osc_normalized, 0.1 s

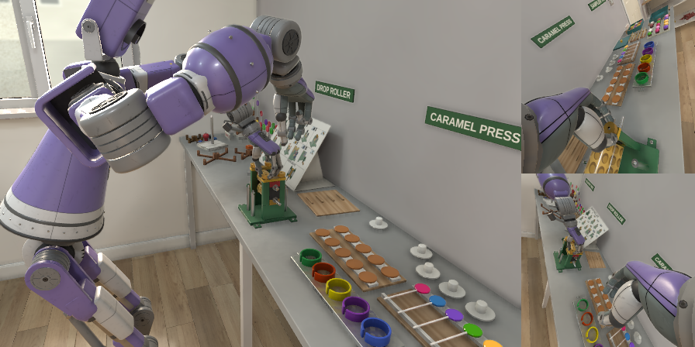R 420 -348 394, 0 0 -100, 77 64 0, 35, tips 15 22 124, 23 71 125, 6 72 125, -10 40 66. L 506 3 173, 0 0 -100, -69 72 0, 18, tips 16 -30 124, 23 -64 124, 6 -63 123, -10 -41 61. Base. Camera 94 -1038 592, 33 88 -35, 94 -35 1

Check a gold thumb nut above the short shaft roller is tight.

[0.000, 0.000, 0.000, 0.000, 0.000, 0.000, 0.29, 0.000, 0.000, 0.000, 0.000, 0.000, 0.000, 0.000, 0.000, 0.000, 0.000, 0.000, 0.000, -0.003, 0.003, 0.001, 0.002, 0.000, -0.096, 0.94, 0.000, 0.000, 0.000, 0.000, 0.000, 0.000, 0.000, 0.000, 0.000, 0.000, 0.000, 0.000, 0.000, 0.000, 0.000]
